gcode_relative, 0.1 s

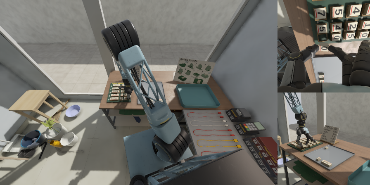R 635 99 75, 3 -1 -100, 92 -38 4, 29, tips 0 -27 176, 30 118 163, 0 25 178, -30 118 163. Camera 13 182 908, 60 -18 -78, -29 -96 0

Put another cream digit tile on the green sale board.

G91 G1 X1.1 Y5.2 Z-4.5 A-0.2 B0.1 C1.8 S14.5
